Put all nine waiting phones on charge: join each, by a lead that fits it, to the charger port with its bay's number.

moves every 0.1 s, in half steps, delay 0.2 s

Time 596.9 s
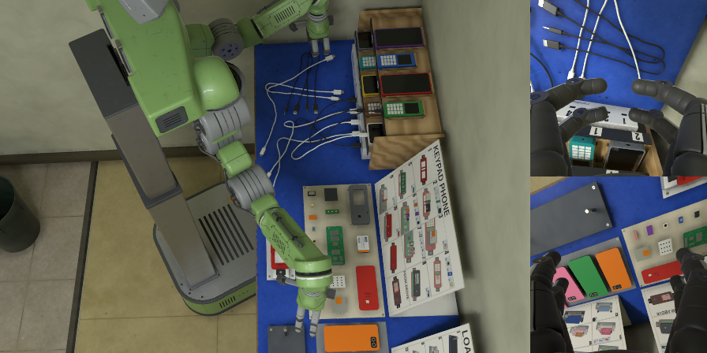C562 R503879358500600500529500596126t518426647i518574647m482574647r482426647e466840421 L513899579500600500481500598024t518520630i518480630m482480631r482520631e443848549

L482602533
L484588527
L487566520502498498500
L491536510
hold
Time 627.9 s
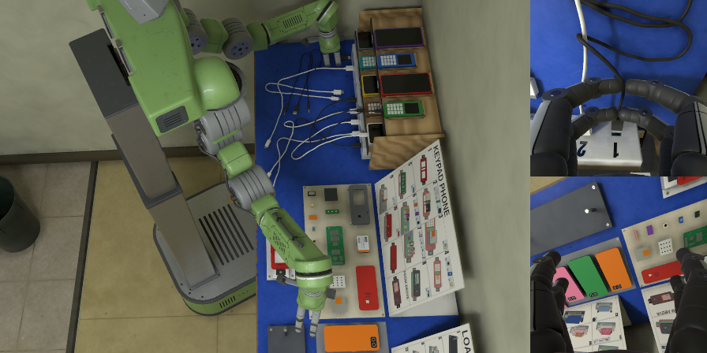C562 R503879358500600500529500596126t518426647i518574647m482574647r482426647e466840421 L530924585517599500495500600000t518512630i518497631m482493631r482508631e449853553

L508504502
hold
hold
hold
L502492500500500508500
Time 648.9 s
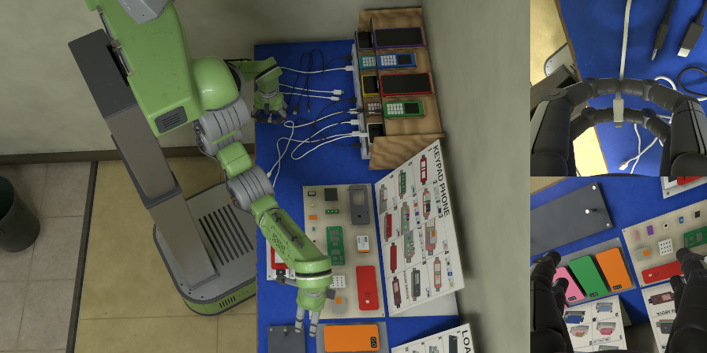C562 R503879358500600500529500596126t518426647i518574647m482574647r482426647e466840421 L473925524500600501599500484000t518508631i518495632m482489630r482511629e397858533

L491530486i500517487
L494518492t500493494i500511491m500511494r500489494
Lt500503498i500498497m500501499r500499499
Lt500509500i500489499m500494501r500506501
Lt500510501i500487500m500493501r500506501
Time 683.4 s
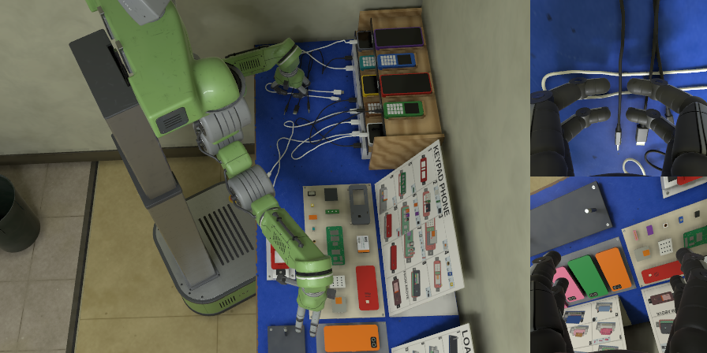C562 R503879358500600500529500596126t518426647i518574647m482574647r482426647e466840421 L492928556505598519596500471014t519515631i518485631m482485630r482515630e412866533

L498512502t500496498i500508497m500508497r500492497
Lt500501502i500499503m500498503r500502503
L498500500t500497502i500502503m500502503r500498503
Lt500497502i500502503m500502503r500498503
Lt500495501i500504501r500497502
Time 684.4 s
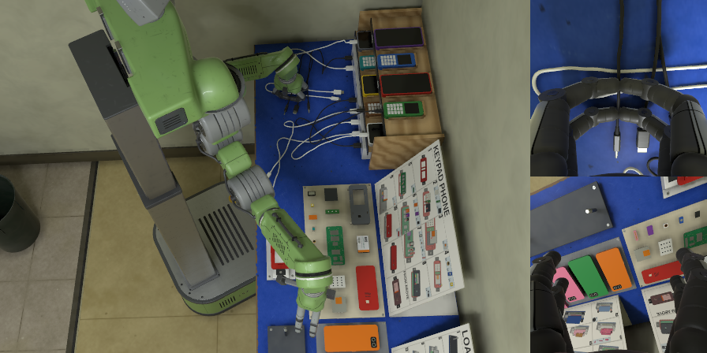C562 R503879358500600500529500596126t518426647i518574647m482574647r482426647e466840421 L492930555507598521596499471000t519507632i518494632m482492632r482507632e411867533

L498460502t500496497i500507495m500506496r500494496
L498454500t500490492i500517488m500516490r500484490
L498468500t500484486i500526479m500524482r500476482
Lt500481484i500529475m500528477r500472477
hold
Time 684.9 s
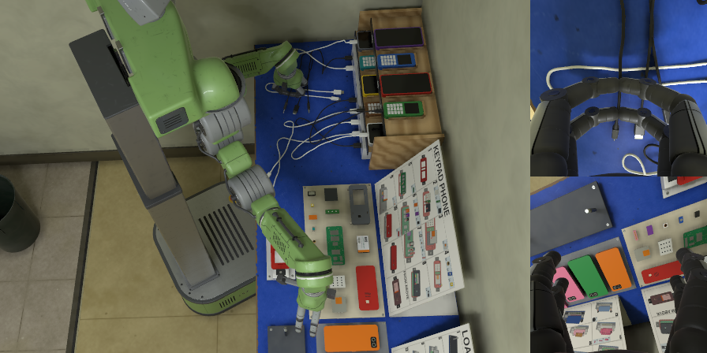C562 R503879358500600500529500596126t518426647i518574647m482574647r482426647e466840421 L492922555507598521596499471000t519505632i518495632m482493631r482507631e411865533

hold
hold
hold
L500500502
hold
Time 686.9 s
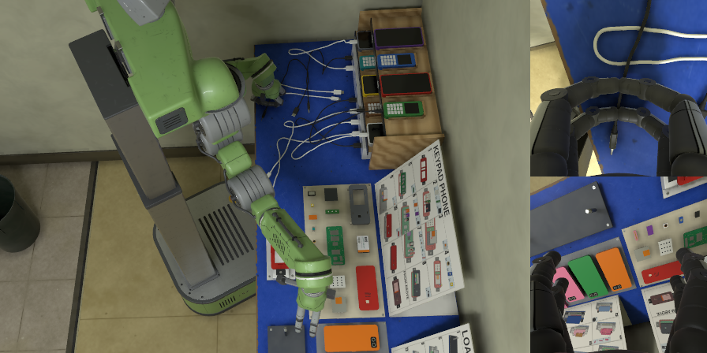C562 R503879358500600500529500596126t518426647i518574647m482574647r482426647e466840421 L473930549505598522597500477000t518505631i518495632m482493631r482506631e393866531

Lt500510501i500489500m500491500r500510500
Lm500490501r500511501
Lm500495501r500505501
Lm500499500r500501500
Lr500499500
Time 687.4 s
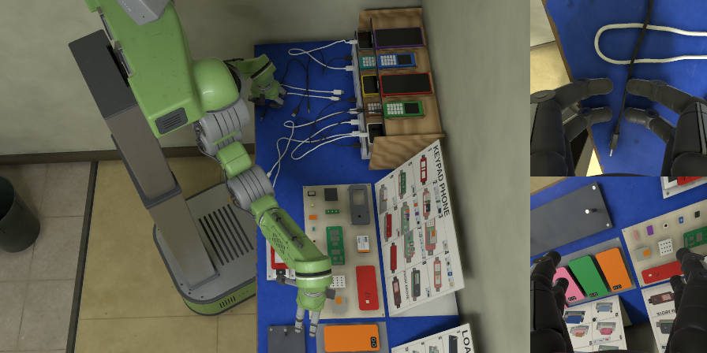C562 R503879358500600500529500596126t518426647i518574647m482574647r482426647e466840421 L473930549505598522597500477014t518515631i518485631m482484631r482517631e392866531

hold
hold
L498480502
L500460502t500502499i500497500m500497500r500503500
L505450503498500500500t500504499i500495500m500496500r500504500
L518446504496502501500
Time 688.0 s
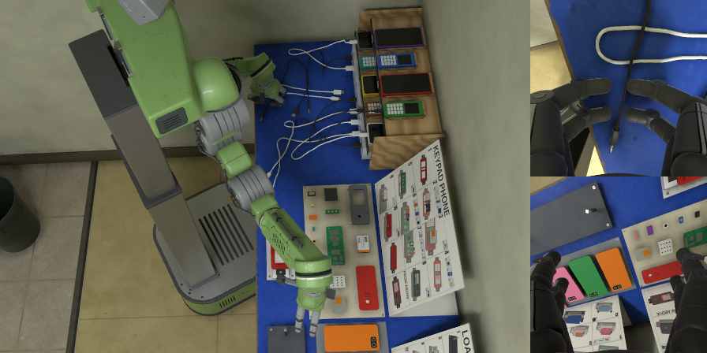C562 R503879358500600500529500596126t518426647i518574647m482574647r482426647e466840421 L473925549505598521597500477016t518516631i518484631m482484631r482516630e392865531

L541436509491508504500
L563428512487514505500
L573424514485516505500
L573434514487516505500
L571474514487514505500
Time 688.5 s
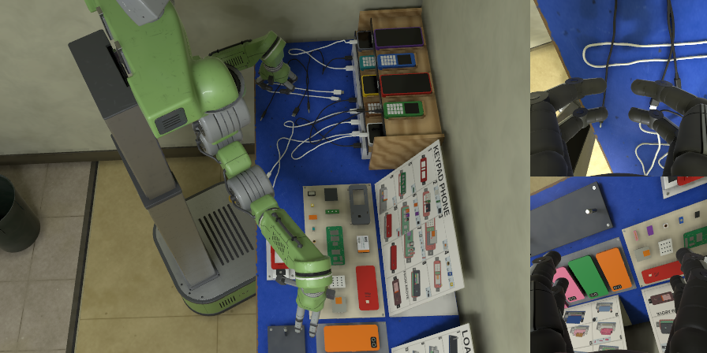C562 R503879358500600500529500596126t518426647i518574647m482574647r482426647e466840421 L485908551504599512595500468024t518520630i518480631m482480631r482520631e408862532

L564522515487514505500
L549566511489510504500
L533590508494508501500
L521586505496506499500
L514564503
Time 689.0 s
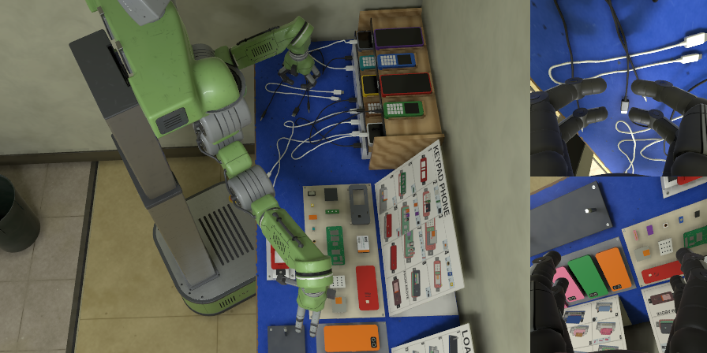C562 R503879358500600500529500596126t518426647i518574647m482574647r482426647e466840421 L501916554500600501590501457024t518520630i518480631m482480631r482520631e426861537

L506536501498500498500
hold
hold
hold
hold
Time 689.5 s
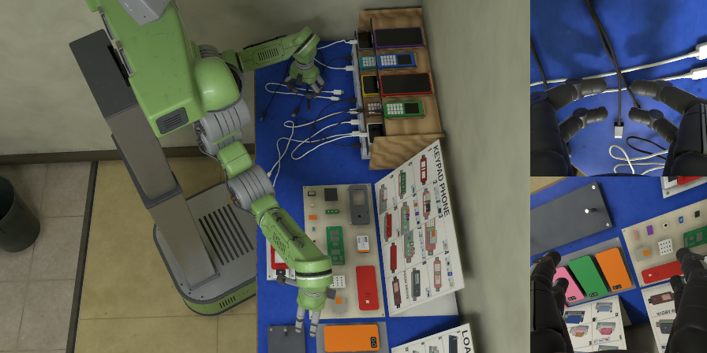C562 R503879358500600500529500596126t518426647i518574647m482574647r482426647e466840421 L503925554500600500590500456024t518520630i518480631m482480631r482520631e428863537

hold
L496500499
hold
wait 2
L489506483501500494500t500495501i500505500m500505500r500495500
L481514465503500486500
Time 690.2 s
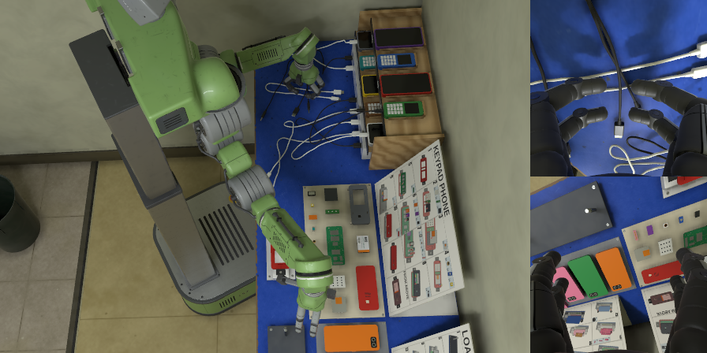C562 R503879358500600500529500596126t518426647i518574647m482574647r482426647e466840421 L503925554500600500590500456024t518520630i518480631m482480631r482520631e427863537

L480518461504500484500t500499500i500502500m500502500r500498500
L483518467503500488500t500498498i500503498m500503498r500497498
L488522479501500494500t500499500i500502500m500501500r500499500
L494522492t500500499i500503499m500503499r500498499
L498514500500500498500t500498499i500506498m500506498r500494498
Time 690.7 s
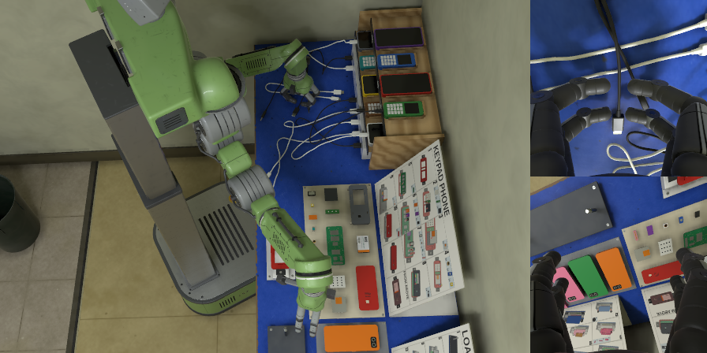C562 R503879358500600500529500596126t518426647i518574647m482574647r482426647e466840421 L499929546509600503590493456015t518515630i518485630m482485630r482515630e417866534

Lt501500500i500501500m500501500r500499500
Lt500497500i500504499m500503500r500496499
Lt500495499i500506497m500506498r500493497
Li500507497
Lt500495498i500506497m500506497r500493497
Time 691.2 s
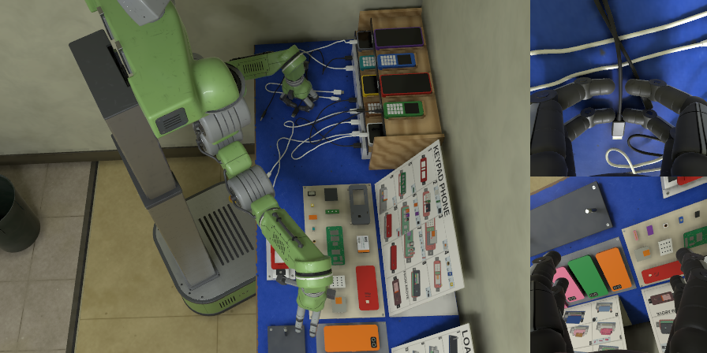C562 R503879358500600500529500596126t518426647i518574647m482574647r482426647e466840421 L499931545511599503590491456007t518513629i518489629m482490628r482512629e416866534

L498498502t500496499i500505499m500507498r500493498
L500488502t500496499i500505498
L500474502i500505499m500506498
L498458500t500498500i500502500m500504499r500496499
L498452500m500503499r500497499
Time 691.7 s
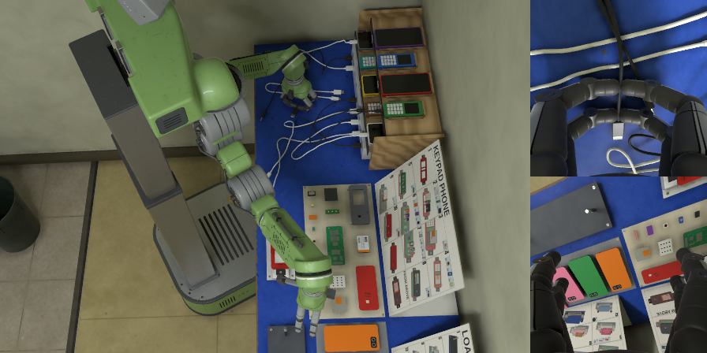C562 R503879358500600500529500596126t518426647i518574647m482574647r482426647e466840421 L499930546511599503590492456000t518509629i518493628m482492629r482508629e416866534

L498468502m500504499r500496499
Lt500497499i500503499m500505498r500495498
hold
Li500504499
Li500504498r500494497
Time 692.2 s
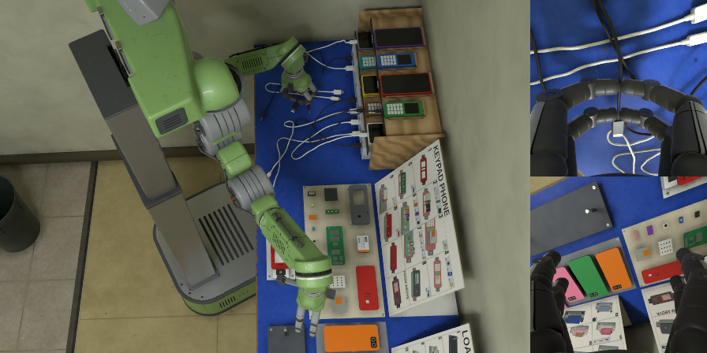C562 R503879358500600500529500596126t518426647i518574647m482574647r482426647e466840421 L499922546511599503590492456000t518508630i518493629m482492630r482509630e416865534

hold
Lt500497498m500506497
hold
hold
L502496511500482500500t500495497i500507496m500508496r500492496
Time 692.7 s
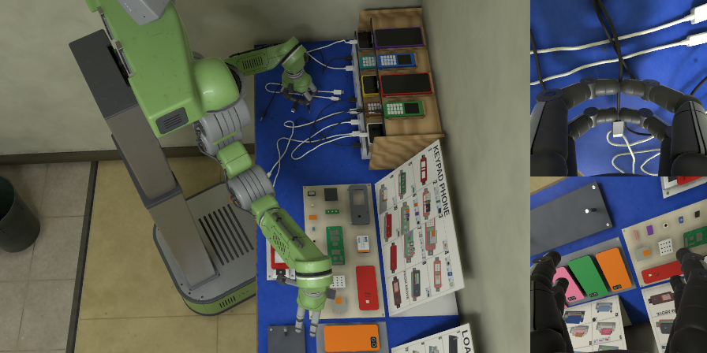C562 R503879358500600500529500596126t518426647i518574647m482574647r482426647e466840421 L499922546510599503590492456000t518508630i518493629m482492630r482508630e416865534

L504492519500462500500m500509496r500491496
L508488526500446500500t500494497i500508496m500510495r500490495
L509486531500436500500t500493496i500510495m500511494r500489494
L511488531500432500500t500492495i500512493m500513492r500487492
L512492529500430500500t500491494i500514492m500515491r500485491
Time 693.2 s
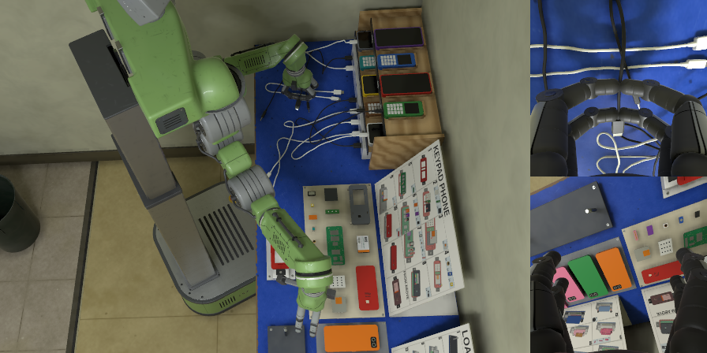C562 R503879358500600500529500596126t518426647i518574647m482574647r482426647e466840421 L501920550509599506599492486000t518508630i518493630m482492630r482508630e420865534

L514496528500430500500t500490493i500515490m500516490r500484490
L515498524500430500500t500490494i500514492m500515491r500485491
L516500522500430500500t500493496i500510494m500511494r500489494
L518500520500428500500t500496498i500506497m500507497r500493497
L520500521500430500500i500505498m500506497r500494497
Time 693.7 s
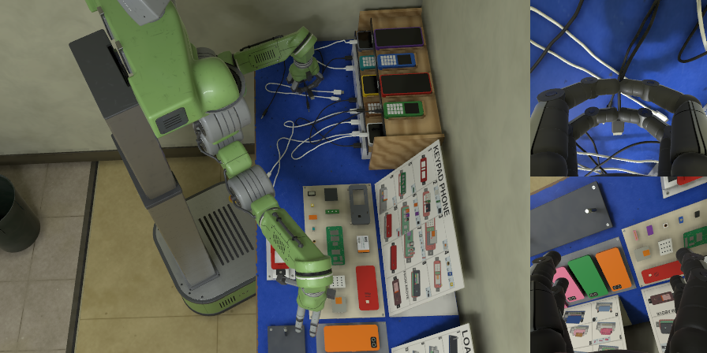C562 R503879358500600500529500596126t518426647i518574647m482574647r482426647e466840421 L505919557503599510586492550000t518507630i518494630m482493630r482508630e428864537

L522502519500430500500
L529506517498428498500
L542508514498430498500
L553512512497434497500
L559514509497440495500
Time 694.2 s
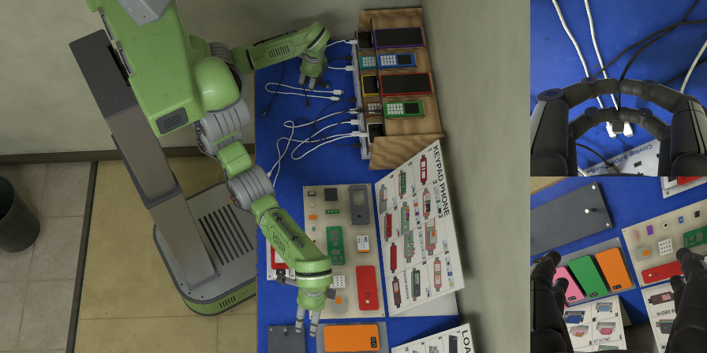C562 R503879358500600500529500596126t518426647i518574647m482574647r482426647e466840421 L512921562497600509536493593000t518508631i518494630m482492631r482508631e441861540

L554508506497460495500
L542502503499480496500
L522500501499492496500
hold
hold
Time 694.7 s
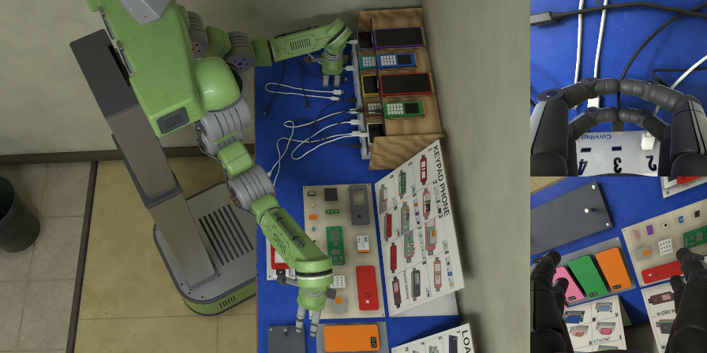C562 R503879358500600500529500596126t518426647i518574647m482574647r482426647e466840421 L526923564496600506498494600000t518508631i518494630m482492631r482508631e454855543

hold
hold
L508500502501506480500
L514502501500510463500
L510502502500506473500
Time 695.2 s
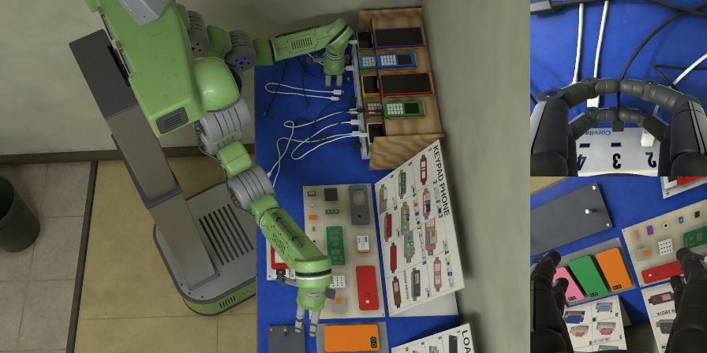C562 R503879358500600500529500596126t518426647i518574647m482574647r482426647e466840421 L527923564499600505498495600000t518508631i518494630m482492631r482508631e451857543

L508502502500502490500
L508504500
L508504500
L506500501
L500498500500500498500
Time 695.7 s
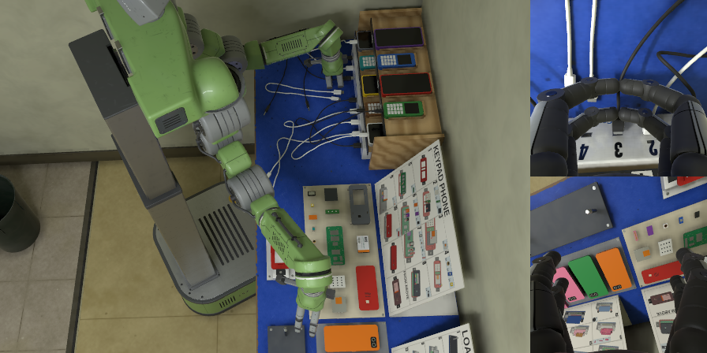C562 R503879358500600500529500596126t518426647i518574647m482574647r482426647e466840421 L531925564514599505501495600000t518508631i518494630m482492631r482508631e447859542

hold
hold
L496498501
L491498502
L494498501
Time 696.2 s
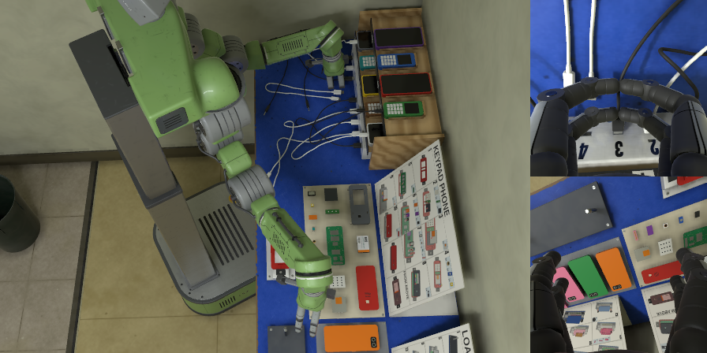C562 R503879358500600500529500596126t518426647i518574647m482574647r482426647e466840421 L531924564515599505501494600000t518507631i518494630m482492631r482508631e447859542

L500498500
L504498501
L504498501i500505497
Li500506496m500507496r500493496
Lt500495497i500507496m500508495r500492495
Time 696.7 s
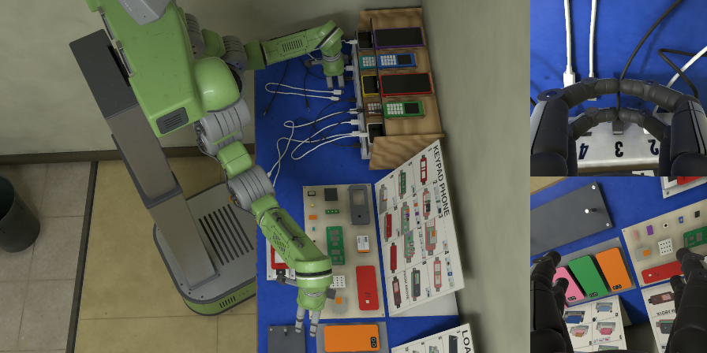C562 R503879358500600500529500596126t518426647i518574647m482574647r482426647e466840421 L531924564515599505501494600000t518507631i518494630m482492631r482508631e447859542

Lm500509495r500491495
Lt500494496i500508495m500510494r500490494
Li500509495
L502496500500500502500t500493495i500510494m500511493r500489493
L506494499500498502500i500511493m500512493r500488493
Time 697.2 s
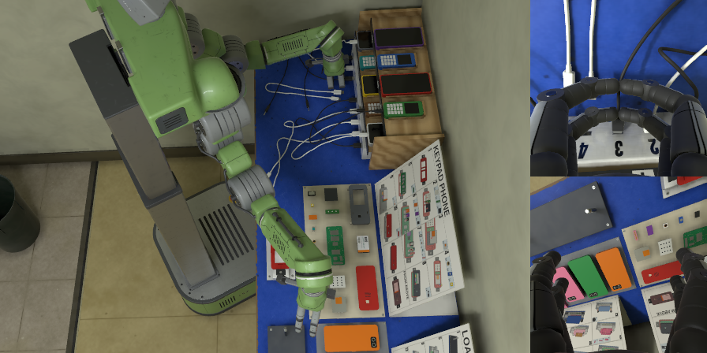C562 R503879358500600500529500596126t518426647i518574647m482574647r482426647e466840421 L531924564515599505501494600000t518507631i518494630m482493631r482508631e447859542

L511494498498498502500t500492495m500513492r500487492
L515494499t500491494i500512492
L518492502498500500500i500513492m500514491r500486491
L520492502496500499500i500514491m500515490r500485490
L520492502t500490494m500516490r500484490
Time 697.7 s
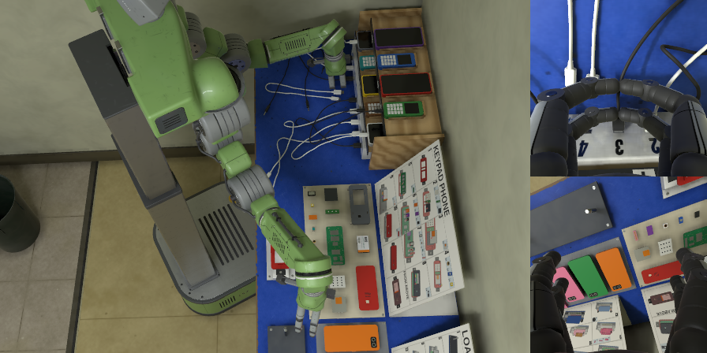C562 R503879358500600500529500596126t518426647i518574647m482574647r482426647e466840421 L532924563513599504500496600000t518507631i518494630m482493631r482508631e450857543

Lt500489493i500515490m500517489r500483489
L512492501
Li500516490
L512492501500502498500
L504496501
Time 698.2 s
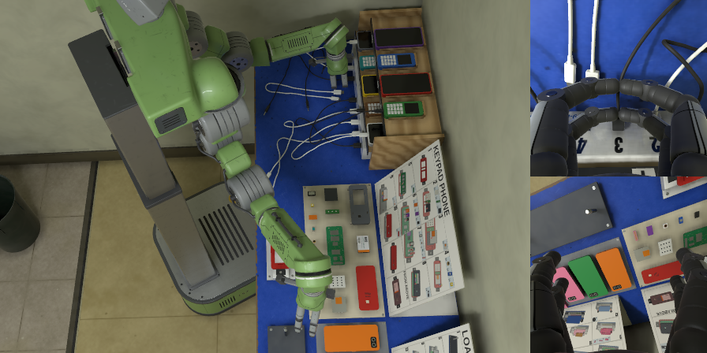C562 R502879358500600500529500596126t518426647i518574647m482574647r482426647e466840421 L533924563512599502500498600000t518507631i518494630m482493631r482508631e451857543

L495500503
L491502502t500492494i500512492m500514491r500486491
Lt500499497i500503496m500504496r500496496
Lt500507499i500493499m500494499r500505499
Lt500508500i500491501m500492500r500508500
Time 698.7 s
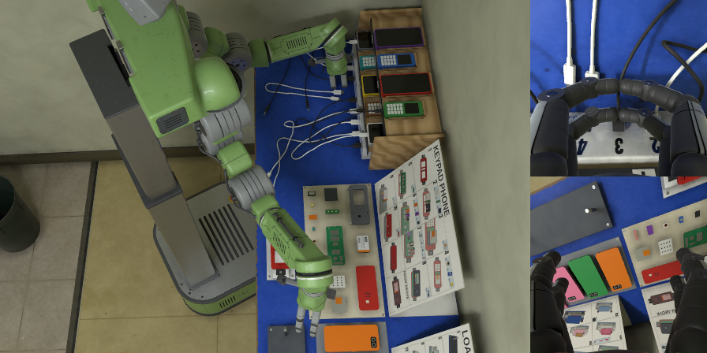C562 R503879358500600500529500596126t518426647i518574647m482574647r482426647e466840421 L533924563513599503501497600000t518508630i518494630m482493631r482508631e450858543

Lt501508501i500490502m500491501r500508501
Lt501503501i500495501m500495501r500505501
Lr500501500
hold
L494488501m500501500
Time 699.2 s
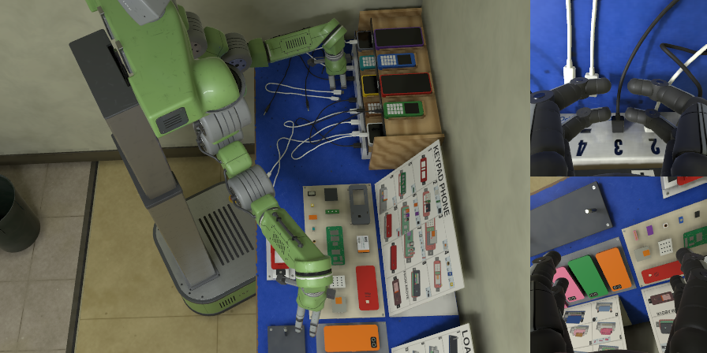C562 R503879358500600500529500596126t518426647i518574647m482574647r482426647e466840421 L533924564513599502501497600016t519516631i518484631m482484631r482516631e450858543

L487474501t499501500i500499500m500499500r500501500
L487456501t499504500i500496500m500496500r500504500
L494438501t500504500
L498416500r500503500
L500394500
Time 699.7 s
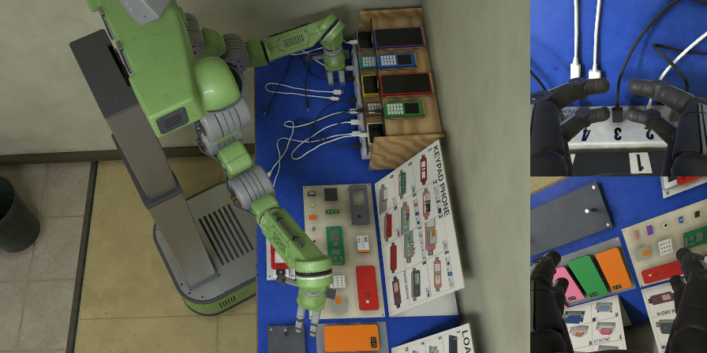C562 R503879358500600500529500596126t518426647i518574647m482574647r482426647e466840421 L531916564514599503501497600022t518519631i518481631m482481631r482518631e448858543

L494384501500506502500
L487384501500514502500
L473422502499534504500
L454474504500560508500
L444510504502576511500
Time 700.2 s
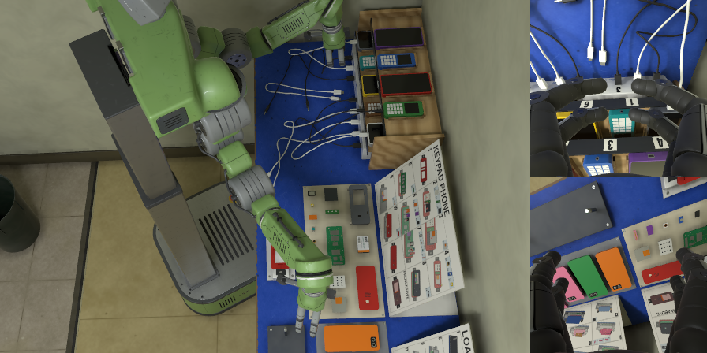C562 R503879358500600500529500596126t518426647i518574647m482574647r482426647e466840421 L528889564514599501514497599024t519520631i518480631m482480631r482520631e449852544

L444522504502580509500
L446526502503578507500
L447528500503578507500
L451548499505576507500
L453574498505570505500
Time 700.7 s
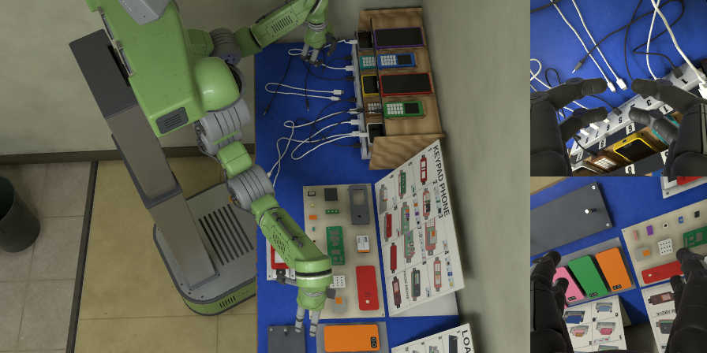C562 R503879358500600500529500596126t518426647i518574647m482574647r482426647e466840421 L514894564505600497576498565024t519520631i518480631m482480631r482520631e440853543

L462594497505560505500
L468604497503548503500
L474598496504538501500
L480580498502530498500
L486548499502518498500
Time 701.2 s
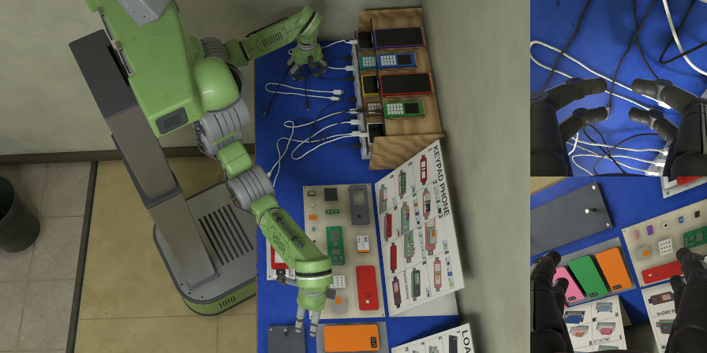C562 R503879358500600500529500596126t518426647i518574647m482574647r482426647e466840421 L504919563500600499598501517024t519520631i518480631m482480631r482520631e431860540

L492518500
hold
hold
hold
hold
L500498502
